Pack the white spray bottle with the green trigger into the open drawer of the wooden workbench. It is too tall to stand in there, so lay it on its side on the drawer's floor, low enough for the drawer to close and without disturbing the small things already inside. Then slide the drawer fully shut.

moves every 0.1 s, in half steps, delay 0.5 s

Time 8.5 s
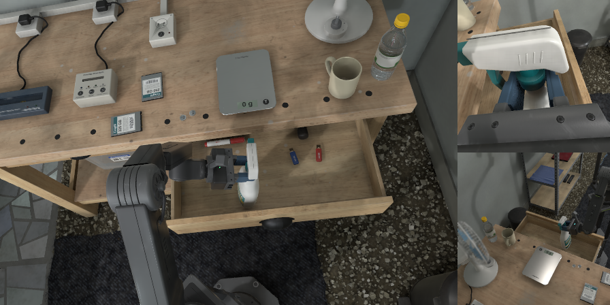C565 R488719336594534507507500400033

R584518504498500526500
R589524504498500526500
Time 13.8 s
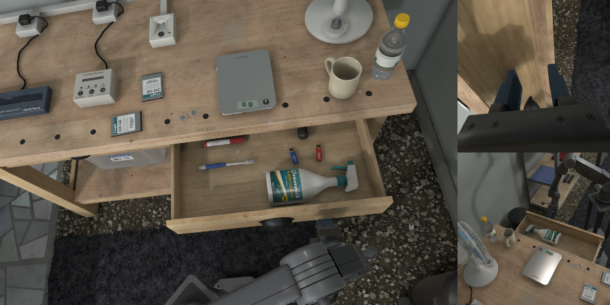C565 R533760304496575566505566425041

R500500511
R498500520
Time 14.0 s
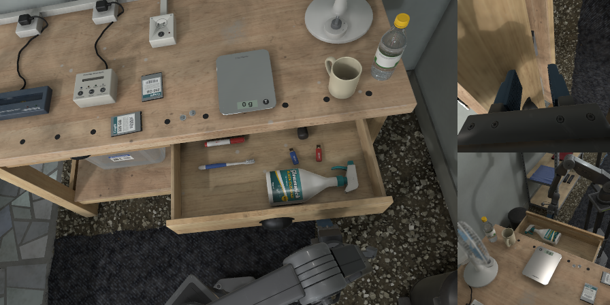C565 R533761304495574567505567426041

R498500520
R499500518
R499500518
R499500524
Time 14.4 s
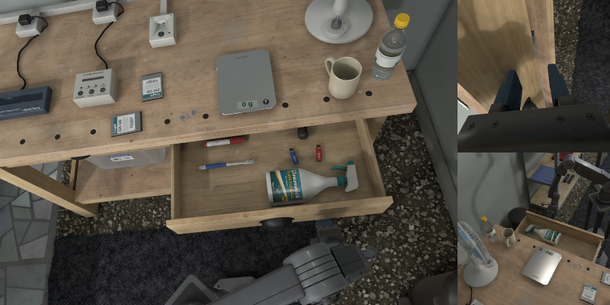C565 R533761304495574567505567426041

R498500534503500500500
R497502541508500500500
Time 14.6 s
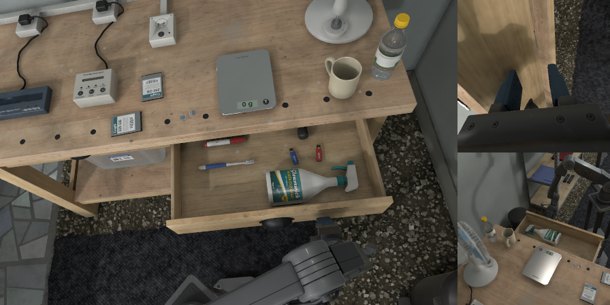C565 R532761306495574567505567426041

R496502554513500501500
R497502565514500502500
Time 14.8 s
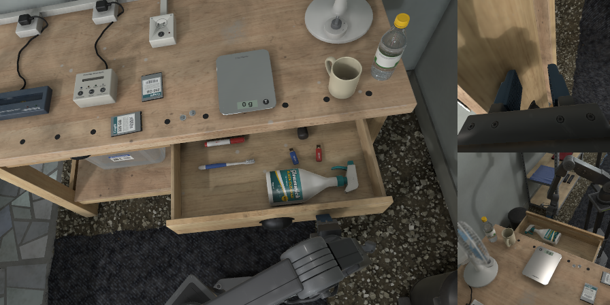C565 R532761307495574567505567426040

R494502579516500501500
R495502591520500499500
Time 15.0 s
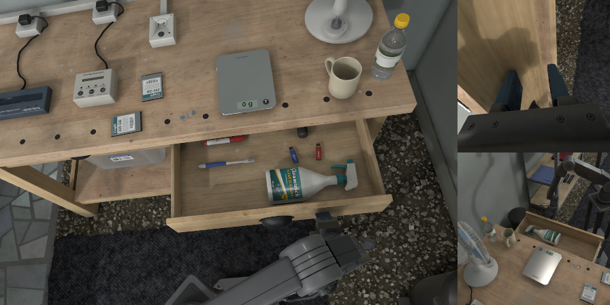C565 R532761309495574567505567426040

R493502595521500501500
R493502595523500502500
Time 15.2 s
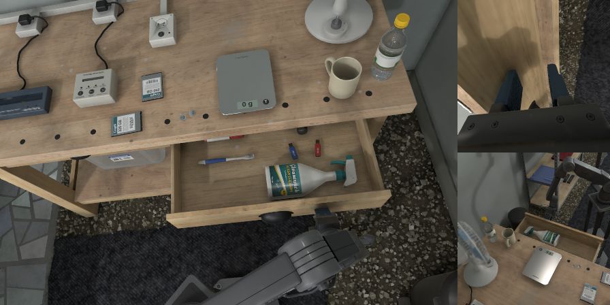C565 R532761313495573569505569428040

R495502594523500502500
R495502594521500501500
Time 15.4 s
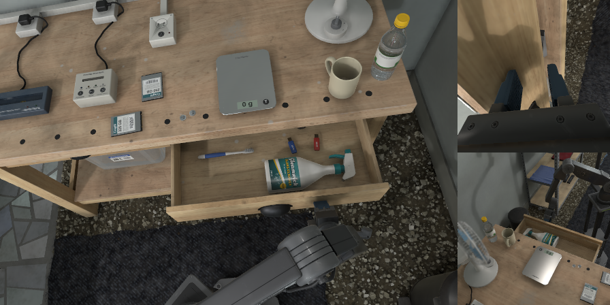C565 R532761319495569572505572431040

R495500591521500501500
R495500591520500502500
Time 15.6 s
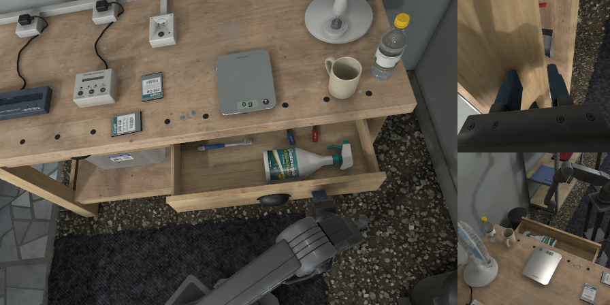C565 R531762328495564576505577436040

R495500591520500502500
R495502591521500501500
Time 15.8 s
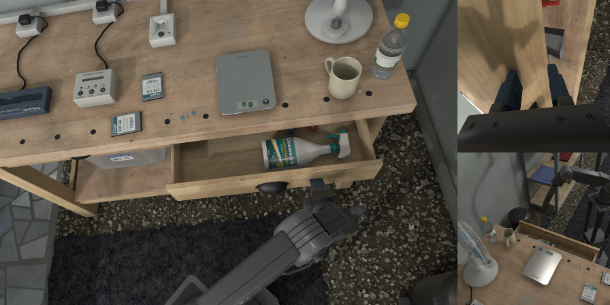C565 R530762338494558581504582442040

R494502585520500499500
R496500578516500501500
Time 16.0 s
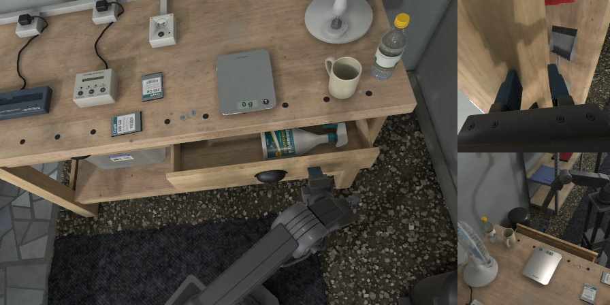C565 R529762348494551586504586449040

R497500565513500501500
R498500552510500501500
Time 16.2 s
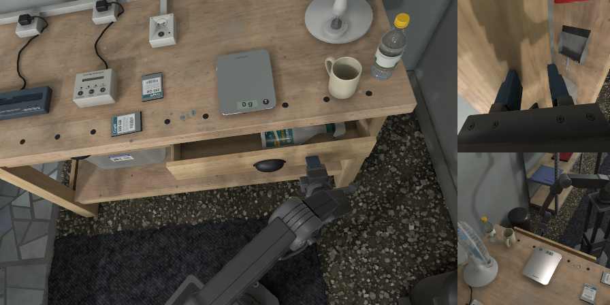C565 R529763357493545589503589455040

R499500540
R500500533
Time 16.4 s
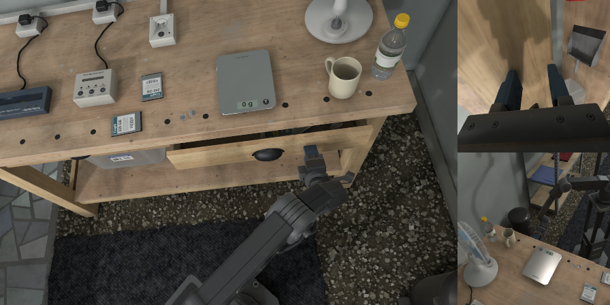C565 R528763367493538592503593462040

R500500527
R499500524
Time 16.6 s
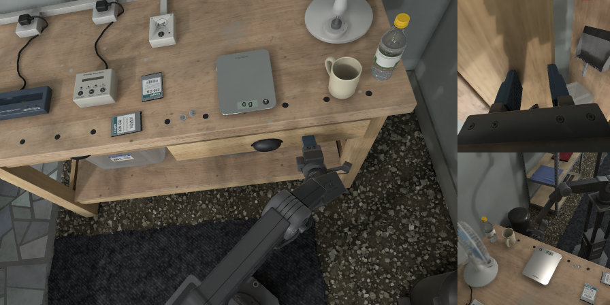C565 R527763375493532594502595468040

R498502520
R499502516
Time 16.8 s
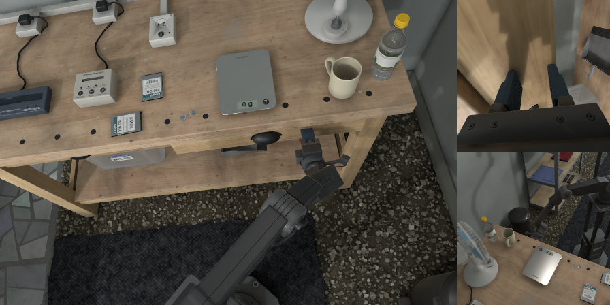C565 R527763381493528596502596472040

R500502508
hold
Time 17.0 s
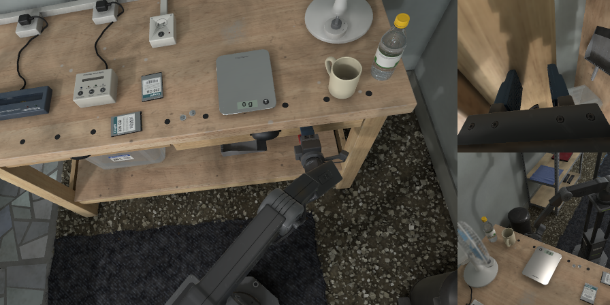C565 R527763384493528596502596473040

hold
R501502490499500499540
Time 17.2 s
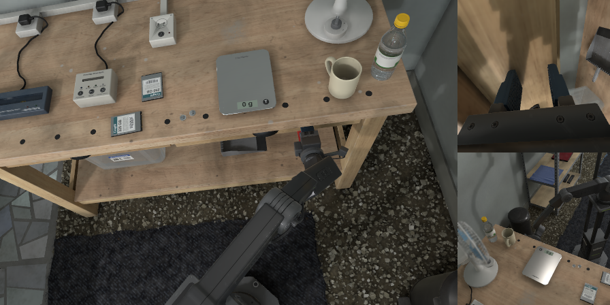C565 R527763387493527596502596473041

R503500470497500500540
R504498443494500500540
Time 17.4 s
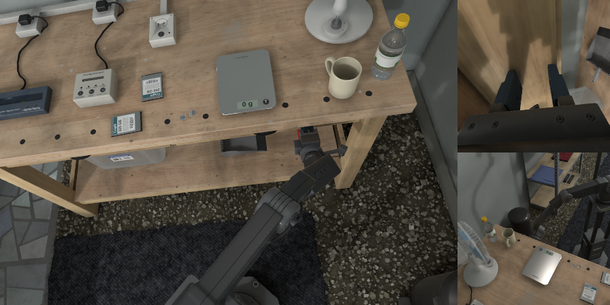C565 R527763388493527596502596473040

R505492428492500500540
R506486421484500499540
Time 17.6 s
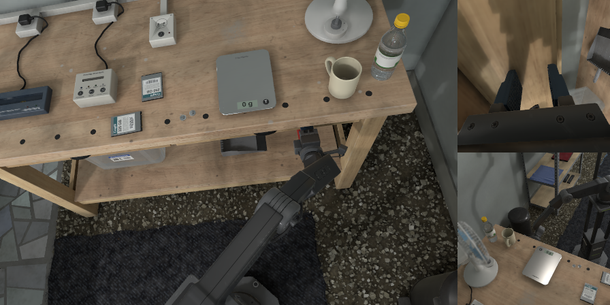C565 R527763388493527596502596473040

R506478421480500498535
R504476422480500498500
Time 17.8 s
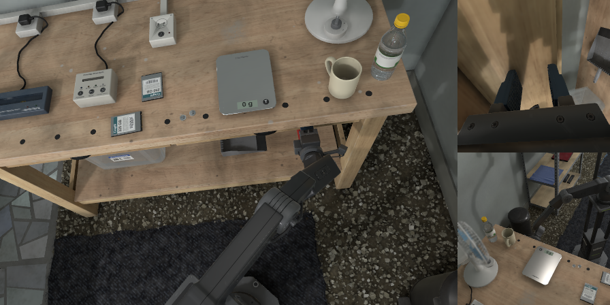C565 R527763388493527596502596473041

R505478428479500499500
R502482442483500501500
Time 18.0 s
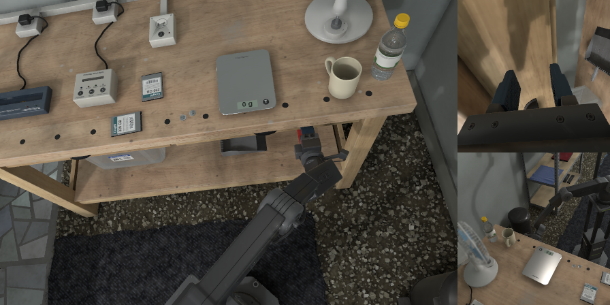C565 R527763382493528596502596472050

R504486457489500500500
R501494476493498499500
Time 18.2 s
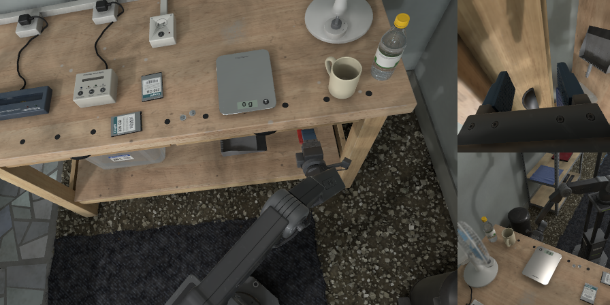C565 R528761374493533594502594467068

hold
hold
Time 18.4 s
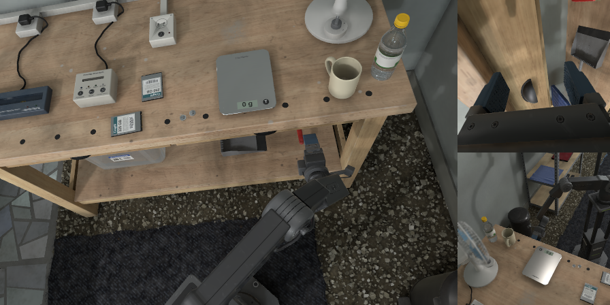C565 R528759366494540592503592460086

hold
hold
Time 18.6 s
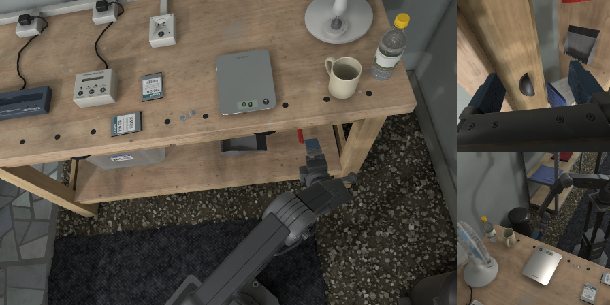C565 R529756359494546589503589454094

hold
hold
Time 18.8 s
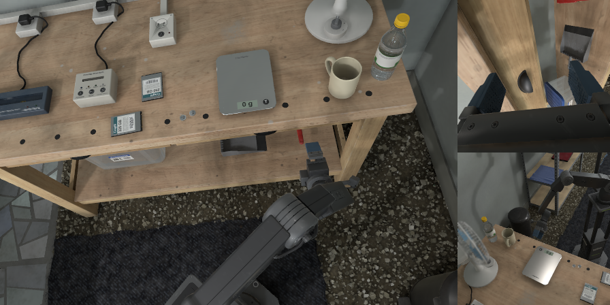C565 R529756357494548588504588452094

hold
hold
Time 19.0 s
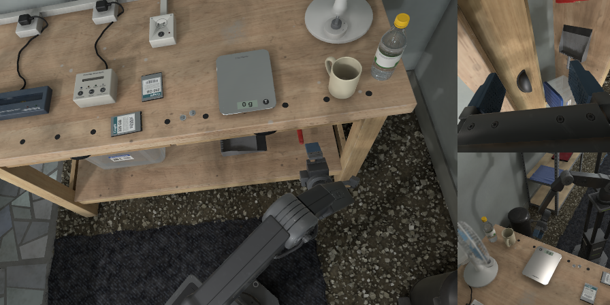C565 R529756356494548587504588452094

hold
hold
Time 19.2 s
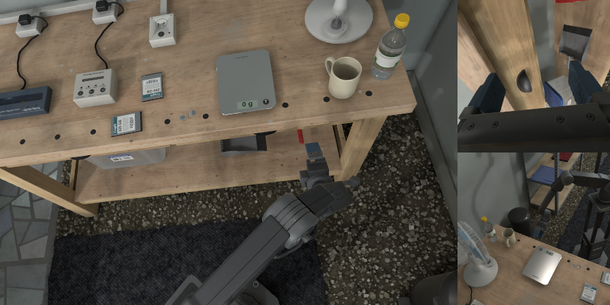C565 R529756356494548587504588452094

hold
hold
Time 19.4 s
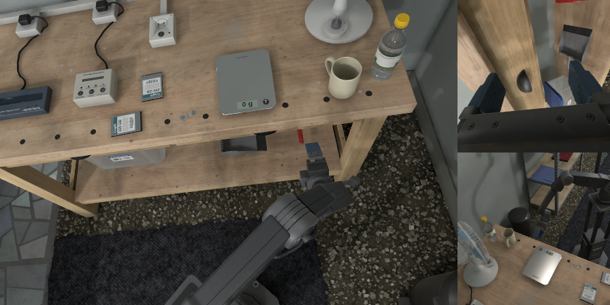C565 R529756356494548587504588452094

hold
hold
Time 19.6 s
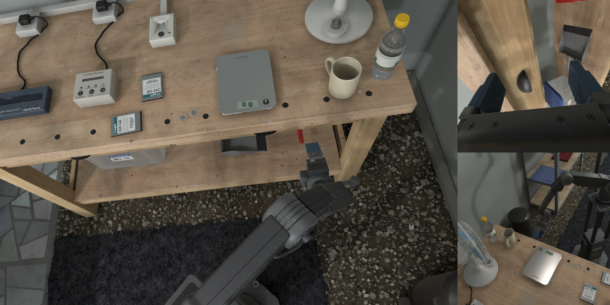C565 R529756356494548587504588452094

done
